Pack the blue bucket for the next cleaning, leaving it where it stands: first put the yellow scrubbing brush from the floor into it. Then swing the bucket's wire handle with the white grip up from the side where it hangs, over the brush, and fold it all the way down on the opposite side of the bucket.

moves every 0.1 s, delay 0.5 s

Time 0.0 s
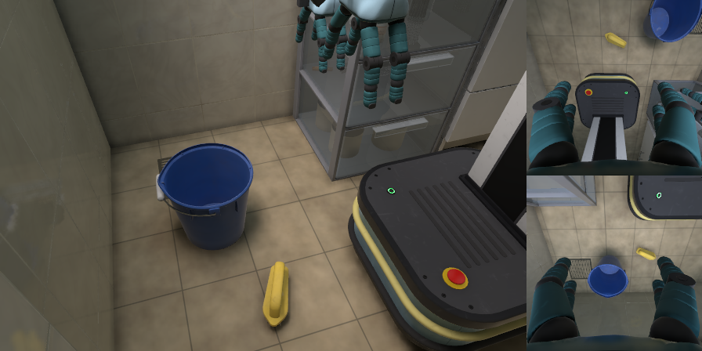C545 R526594427500600500529500404112t519434631i519566631m481566631r481434631e594512451 L531570364500600500471500596112t519566631i519434631m481434631r481566631e597512325

R501499500 L501500500
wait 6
L501499499
hold
Rt500501500i500499500m500499500r500501500
R498496491500496500500t500512500i500488500m500488500r500512500 L502494492
R494491477500490500500 L504484481
R489484459500481500500t500511500i500489500m500489500r500511500 L507472466
R485479444500474500500t500511499i500490499m500490499r500510499 L509462453
R483475435500469500500t500511497i500490499m500490499r500511499 L511456444
R481473431500467500500t500511492i500489495m500489495r500511495e464506473 L511453440e511501465
R481472429500466500500t500516484i500488488m500488488r500512488 L512453441
R480471428499466500500t500506491i500485484m500485484r500515484 L511455444e501494456
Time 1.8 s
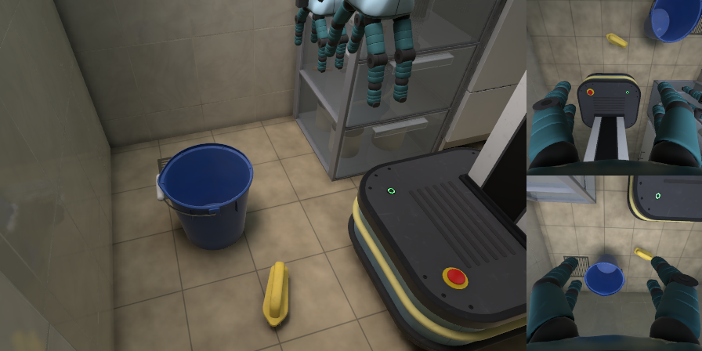C545 R525592422500600500536500407094t519445631i519556632m481556632r481444632e592512450 L532567360500600500471500596112t519566631i519434631m481434631r481566631e598513324

R481472430499466500500t500505493i500495492m500495492r500505492 L510459449e493486441
R481473432499467500500t500504496i500495494m500495494r500505494 L509464455e489479433
R483475438500469500500t500503499i500498500m500498500r500501500 L508471463e490476441
R485477445500472501500t500509497i500486495m500486495r500514495 L507477471e494479455
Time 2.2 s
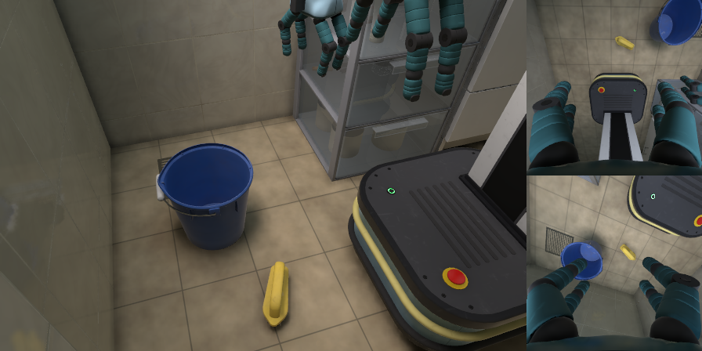C545 R519584400500600500567500425069t519459626i519544629m481544629r481457629e582514444 L535552342499600501471499596112t519566631i519434631m481434631r481566631e604514313

R488481455499477501500t500503499i500495499m500495499r500505499 L505484480e496485472
R490485463499481500500t500508496i500488495m500488495r500512495 Le498492486
R493489475499487500500t500497499i500504498m500504498r500496498 L501496497
R497494487i500505499m500505499r500495499 L500498500
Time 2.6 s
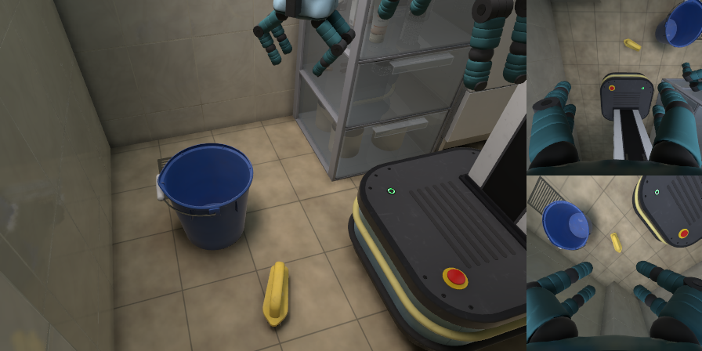C545 R512575376500600501591500458049t519468616i519534618m481534618r481467618e568514431 L538538325499600500471500596112t519566631i519434631m481434631r481566631e603511295

Rt500495501
hold
hold
hold
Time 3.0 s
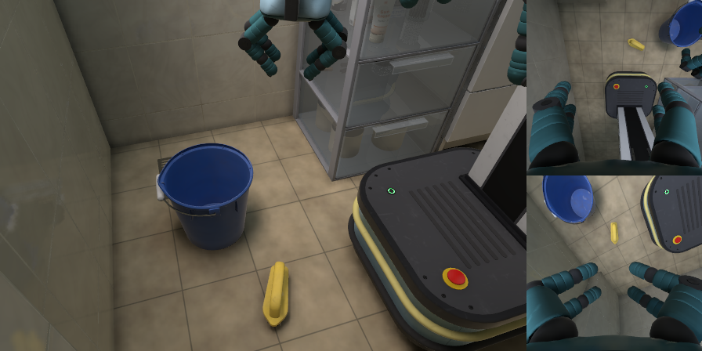C545 R507569361500600501599500484033t519475614i519524615m481524615r481476615e557510420 L539533318500600500471500596112t519566631i519434631m481434631r481566631e602505283

hold
R500501500 L501502501
R500504500e500505499 L501505501e500505500
R500508500e500509499 L501509501e500509499
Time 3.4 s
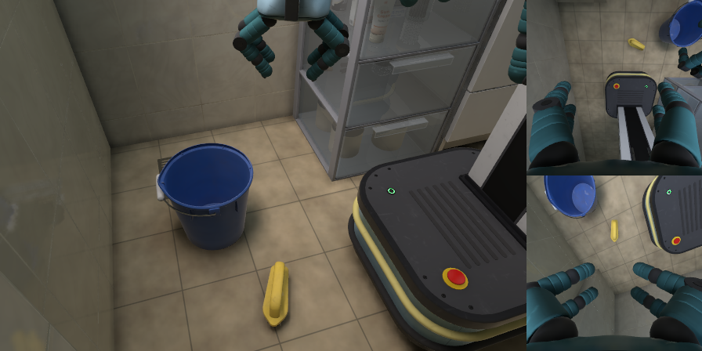C545 R507568358500600500599500488044t519470614i519530614m481530614r481470614e555509417 L539533318500600500471500596112t519566631i519434631m481434631r481566631e602505283

R501513501e500514500 L501512500e499514499
R501516501e499517500 L500516500e499517500
R501520501e499521500 L500520500e499521500
R500524500e499524499 L501524501e500524500
R500528500e500526499 L501528501e501526500
R500531500e500526499 L501531501e502527500
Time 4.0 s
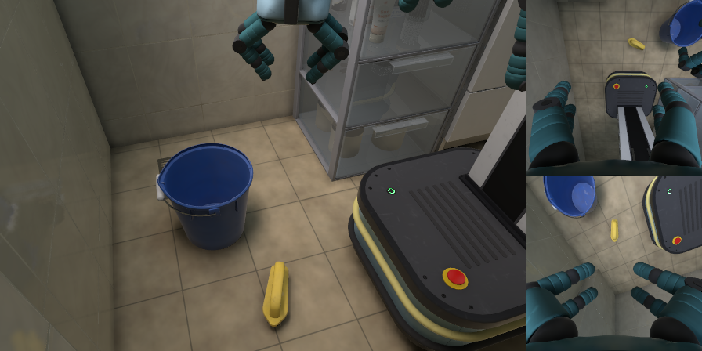C545 R507569358500600500599500488044t519470614i519530614m481530614r481470614e555510417 L539535318500600500471500596112t519566631i519434631m481434631r481566631e602506283

R501530501e500526499 L501530500e501527500
R501528501e500526500 L501528500e501527500
R501526501e500526500 L500526500e500526500
R501525500e499526500 L500525501e499526500
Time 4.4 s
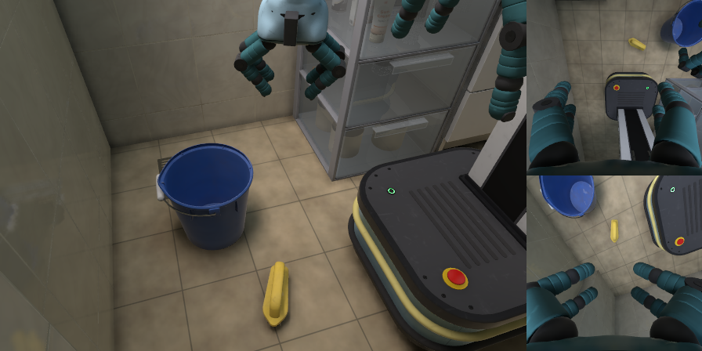C545 R507576358500600500599500488044t519470614i519530614m481530614r481470614e555517417 L539541318500600500471500596112t519566631i519434631m481434631r481566631e602513283

R500525500e499526499 L500525501e499526500
R500526500e499526499 L501526501e500527500
R500526501e500526499 L501526500e500527500
R501525501e500526500 L501525500e500526500
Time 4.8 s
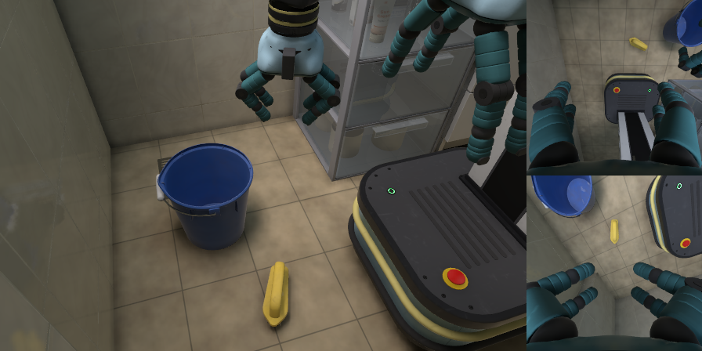C545 R507587358500600500599500488044t519470614i519530614m481530614r481470614e555526417 L539552318500600500471500596112t519566631i519434631m481434631r481566631e602522283

R501526501e500526500 L501526500e500526500
R501525500e499526500 L501525501e499526500
R501527500e499526499 L500527501e500527500
R500526500e499526499 L500526501e499526500
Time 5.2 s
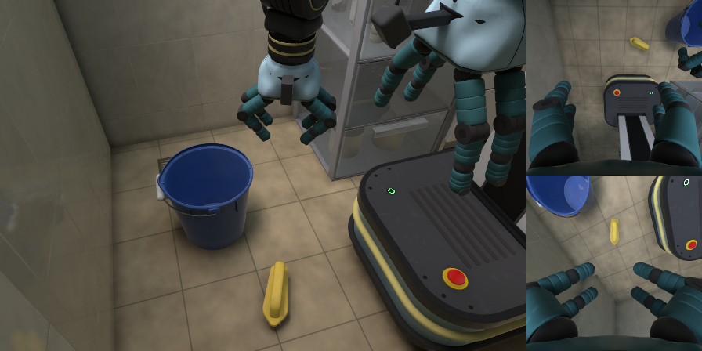C545 R507596358500600500599500488044t519470614i519530614m481530614r481470614e555535417 L539561318500600500471500596112t519566631i519434631m481434631r481566631e602531283

R500525501e500526500 L500525500e500526500
R500524501e500526500 L501524500e500526500
R501524501e500526500 L501524500e500526500
R501526500e500526499 L501526501e500526500
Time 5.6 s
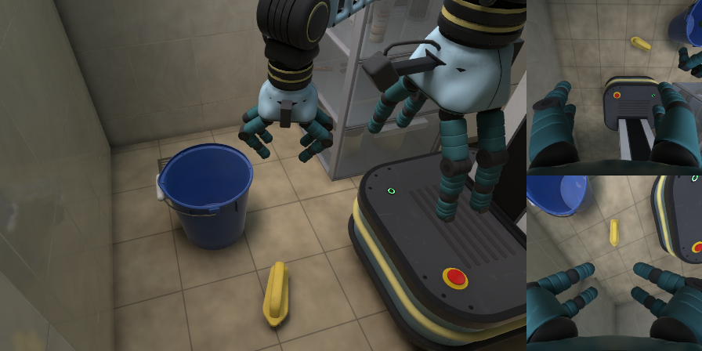C545 R507605358500600500599500488044t519470614i519530614m481530614r481470614e555544417 L539570318500600500471500596112t519566631i519434631m481434631r481566631e602540283

R501526500e499526499 L500526501e500526500
R500526500e499526499 L500526501e499526500
R500526500e499526500 L500526500e500526500
R500526501e500526500 L501526500e500526500
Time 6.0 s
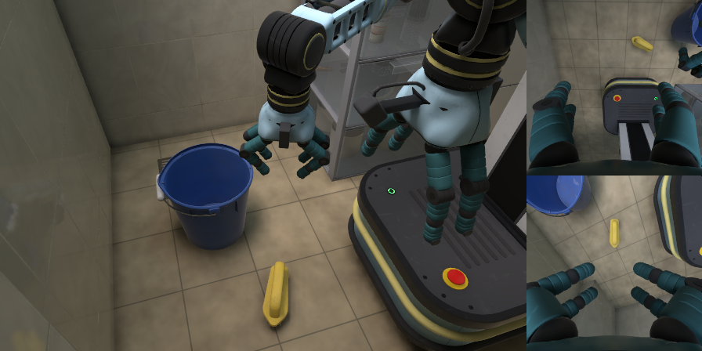C545 R507614358500600500599500488044t519470614i519530614m481530614r481470614e555553417 L539579318500600500471500596112t519566631i519434631m481434631r481566631e602549283

R501525501e500526500 L501525500e500526500
R501526501e500526500 L501525501e500526500
R500525500e499526500 L500525501e499526500
R500525500e499526499 L500526500e499527500
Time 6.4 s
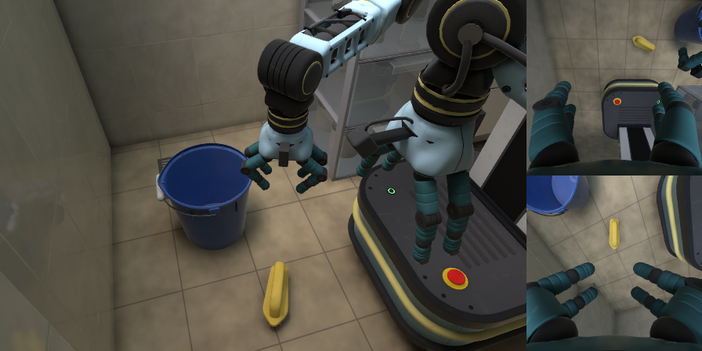C545 R507623358500600500599500488044t519470614i519530614m481530614r481470614e555562417 L539588318500600500471500596112t519566631i519434631m481434631r481566631e602558283

R500525500e500526499 L500526500e500527500
R501526500e500526499 L501526500e500526500
R501526500e500526500 L501525501e500526500
R500525500e500526500 L500525501e499526500
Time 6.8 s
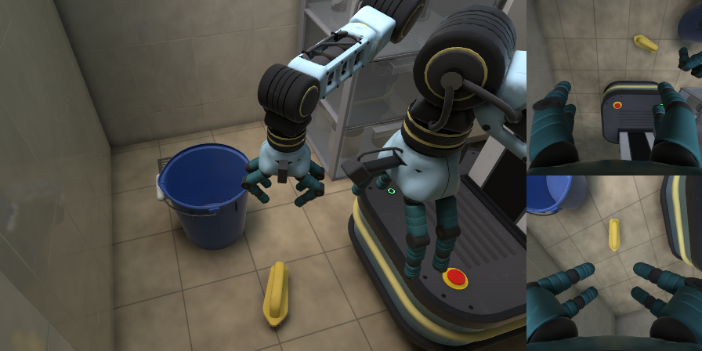C545 R507632359500600500599500488044t519470614i519530614m481530614r481470614e555571417 L539597318500600500471500596112t519566631i519434631m481434631r481566631e602567283

R500525501e500526500 L500525500e499526500
R500525500e500526500 L500526500e500526500
R501526500e500526500 L501525500e500526500
R500526500e499526500 L501525500e500526500
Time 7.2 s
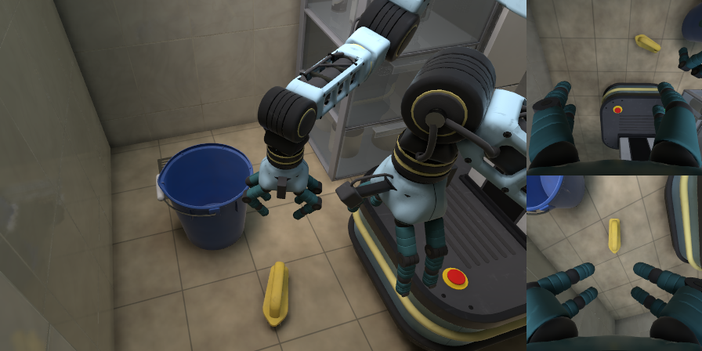C545 R507641358500600500599500488044t519470614i519530614m481530614r481470614e555580417 L539606318500600500471500596112t519566631i519434631m481434631r481566631e602576283

R500526501e500526500 L500526501e500526500
R500525501e500526500 L500525501e500526500
R501524500e500526500 L500524501e499526501
R501522500e500526500 L501522500e499526500
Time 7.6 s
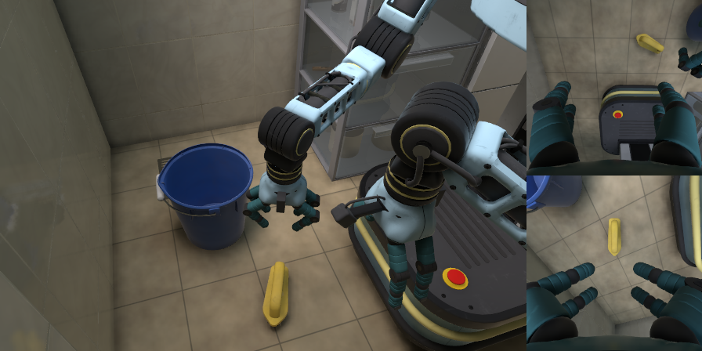C545 R507650358500600500599500488044t519470614i519530614m481530614r481470614e555589417 L539615318500600500471500596112t519566631i519434631m481434631r481566631e602585283

R500518500e499525500 L501519500e498525500
R500515500e499520500 L500515500e498520500
R500511500e499513500 L500510500e499513500
Re500507500 L500506501e500507500
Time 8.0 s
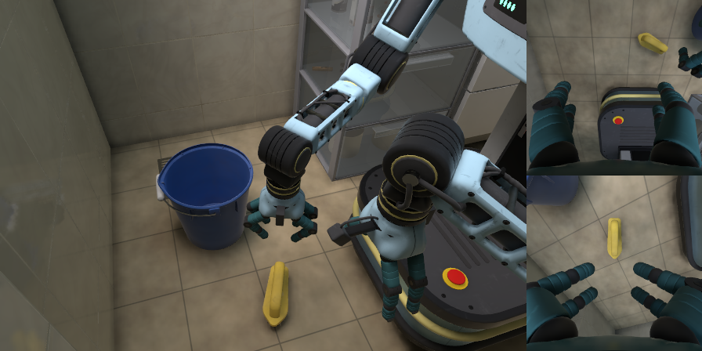C545 R507659359500600500599500488044t519470614i519530614m481530614r481470614e555598417 L539624318500600500471500596112t519566631i519434631m481434631r481566631e602594283

hold
hold
hold
R500501500 L500501500
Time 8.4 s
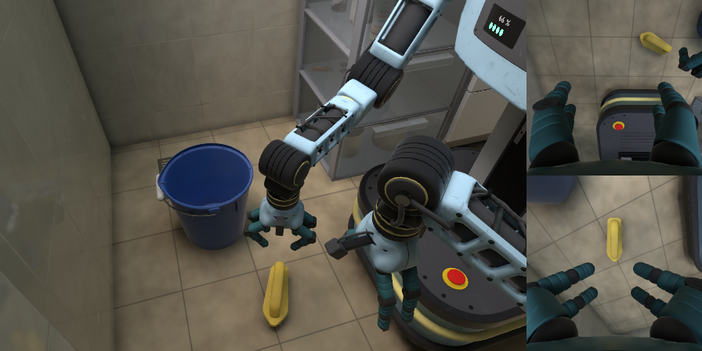C545 R507666358500600500599500488044t519470614i519530614m481530614r481470614e555607417 L539631318500600500471500596112t519566631i519434631m481434631r481566631e602603283

R500504500e500503500 L500504500e500504500
R500510500e500510500 L501510500e500511500
R500519500e500519500 L501519500e500519500
R500527501e500525500 L501527500e501525500
R500533500e500527499 L500533500e502528500
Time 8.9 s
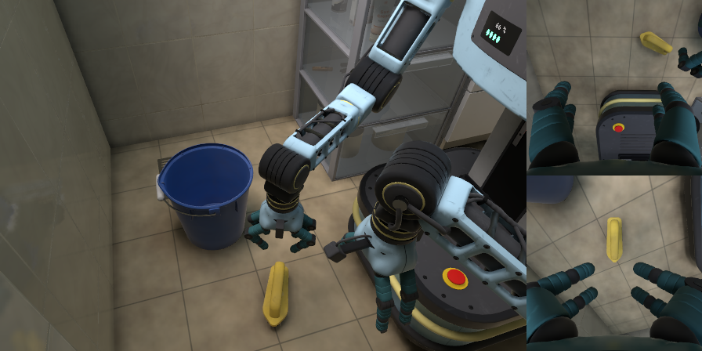C545 R507667358500600500599500488044t519470614i519530614m481530614r481470614e555608417 L539633318500600500471500596112t519566631i519434631m481434631r481566631e601605283

R501531500e500527500 L500531500e501528500
R501529500e500527500 L500529500e501527500
R500527501e500526500 L500527500e500526500
R500525501e500526500 L500525501e500526500
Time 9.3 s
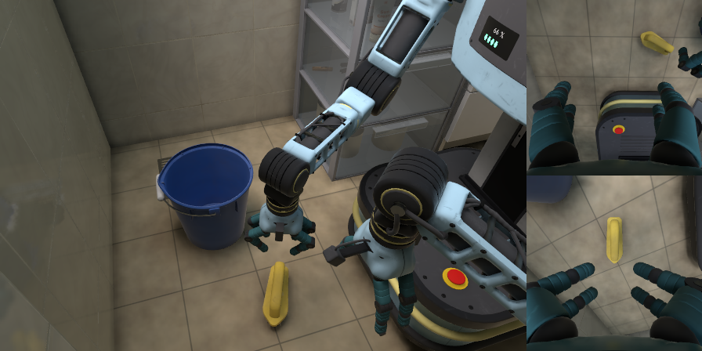C545 R507671358500600500599500488044t519470614i519530614m481530614r481470614e555611417 L539636318500600500471500596112t519566631i519434631m481434631r481566631e602607283

R500524500e500526500 L500524501e500526500
R500524500e500526500 L500524500e500526500
R500523500e500526500 L501522500e499526500
R500516500e500523500 L501516500e498522500
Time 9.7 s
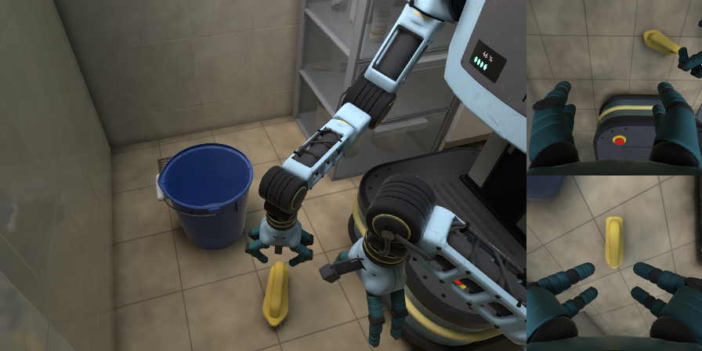C545 R507682358500600500599500488044t519470614i519530614m481530614r481470614e555621417 L539647318500600500471500596112t519566631i519434631m481434631r481566631e602617283

hold
hold
hold
hold
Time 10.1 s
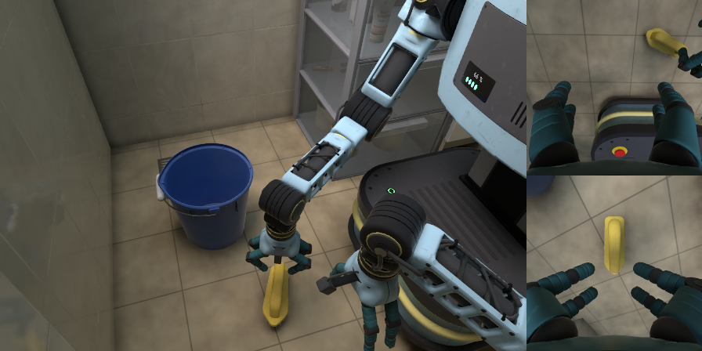C545 R507690358500600500599500488044t519470614i519530614m481530614r481470614e555630417 L539656318500600500471500596112t519566631i519434631m481434631r481566631e602626283

R501514500
R501528500
R501542500
R500547501
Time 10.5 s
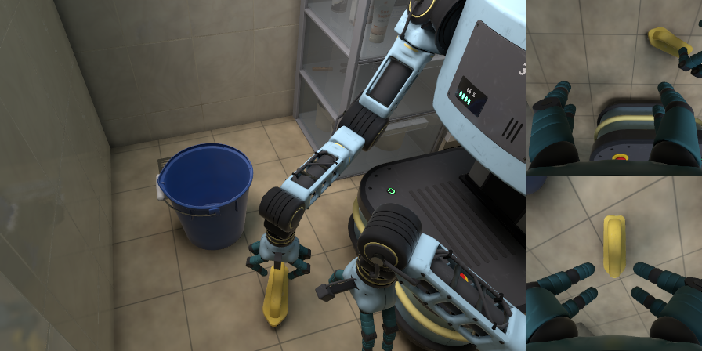C545 R507694358500600500599500488044t519470614i519530614m481530614r481470614e555636417 L539659318500600500471500596112t519566631i519434631m481434631r481566631e601632283

R500546501
R500540501
R501531501
R501524501
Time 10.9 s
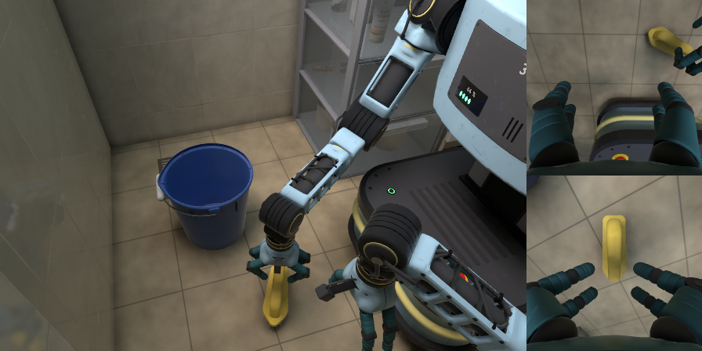C545 R507700358500600501599500488044t519470614i519530614m481530614r481470614e555635417 L540660318500600500471500596112t519566631i519434631m481434631r481566631e602631283

R500514500 L500500500
hold
hold
Rt500504496i500496496m500496496r500504496
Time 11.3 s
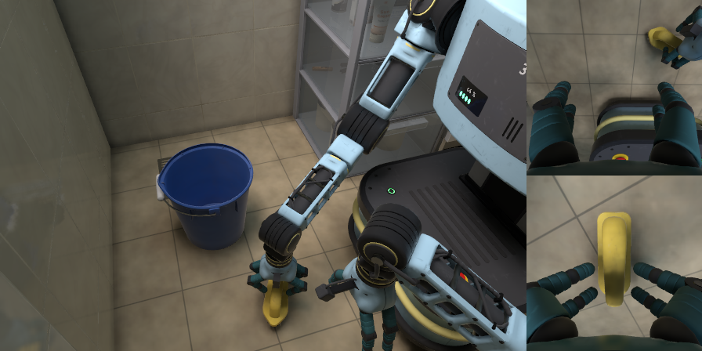C545 R507716359500600501599500488044t519470614i519530614m481530614r481470614e554634412 L540660318500600500471500596112t519566631i519434631m481434631r481566631e602631283

Rt500509495i500491495m500491495r500509495
hold
Rt500509498i500491497m500491497r500509497
hold
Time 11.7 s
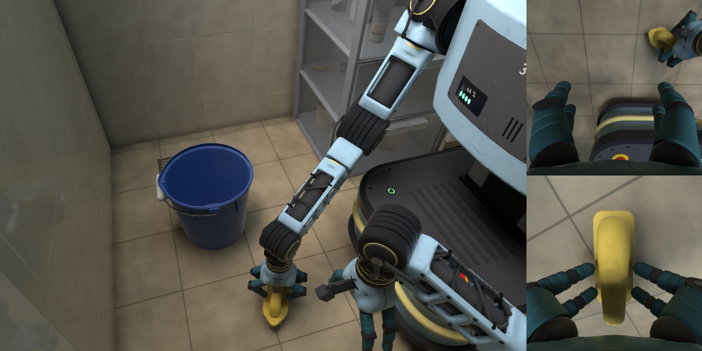C545 R507721359500600500599500488044t519470614i519530614m481530614r481470614e553632409 L539660318500600500471500596112t519566631i519434631m481434631r481566631e602631283

Rt500505499i500494499m500494499r500506499
Rt500502500i500497500m500497500r500503500
Rt500502499i500497499m500497499r500503499
Rt500502500i500498500m500498500r500502500
Rt500502499i500498499m500498499r500502499
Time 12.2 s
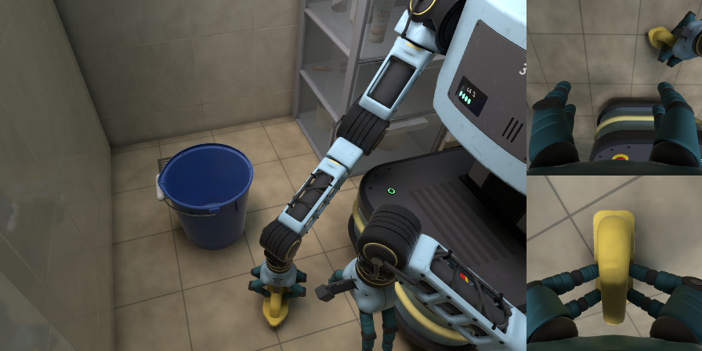C545 R507720359500600500599500488026t519479610i519522610m481522610r481478610e553632410 L539660318500600500471500596112t519566631i519434631m481434631r481566631e602631283

Rt500500501i500500501m500500501r500500501
Rt500501499i500498499m500498499r500502499
Rt500500501i500500501m500500501r500500501
Ri500499500m500499500r500501500
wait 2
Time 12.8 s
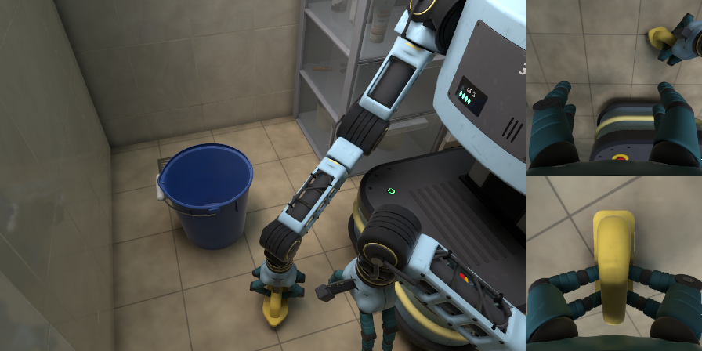C545 R507721359500600500599500488013t519485609i519515609m481515609r481485609e553632410 L539660318500600500471500596112t519566631i519434631m481434631r481566631e602631283

R500489500
R500477501
R498460503499500501500
R497448505499499502500
R494439508499498503500
R492435511499497504500e502505523
R489434515499495506500e499503523
R488434518498494507500e497501522
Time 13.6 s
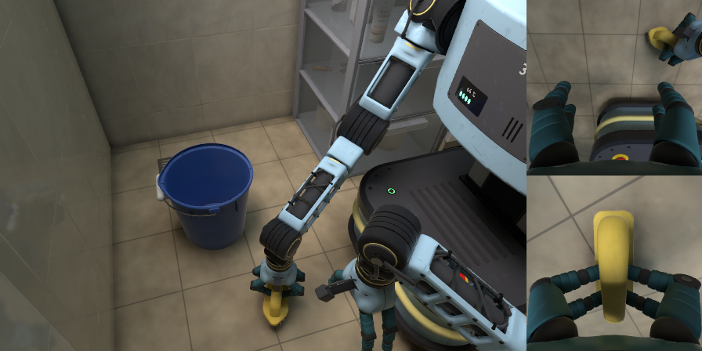C545 R507717358500600500599500488013t519485610i519515609m481514609r481485609e554633411 L539660318500600500471500596112t519566631i519434631m481434631r481566631e602632283

R486435520498494508500
R485435520498494508500
R484436522499494508500
R483437523499494508500
